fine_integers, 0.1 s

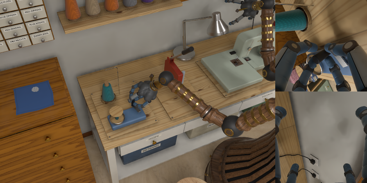R 423 -703 330, 50 -61 -61, -21 -77 60, 195, tips 0 -110 179, 109 0 179, 0 109 179, -109 0 179. L 864 157 109, 63 13 -77, -38 -81 -45, 29, tips 0 25 179, 25 0 179, -1 -24 179, -25 1 179. Camera 457 1103 1358, 25 -61 -75, -93 -37 0
42323,-70341,32955,23405,-346,7385,19540,0,-10961,17892,10942,2,17897,1,10940,17898,-10944,2,17896,86419,15705,10889,-25745,7614,-8527,2942,0,2469,17926,2467,1,17869,-128,-2432,17866,-2533,145,17867

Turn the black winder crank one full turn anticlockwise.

42359,-70330,32950,23408,-345,7379,19540,0,-10955,17894,10935,2,17900,1,10935,17900,-10935,2,17900,87252,18186,10876,-25733,7626,-8580,2806,0,2462,17927,2495,1,17925,-86,-2296,17813,-2393,57,17860
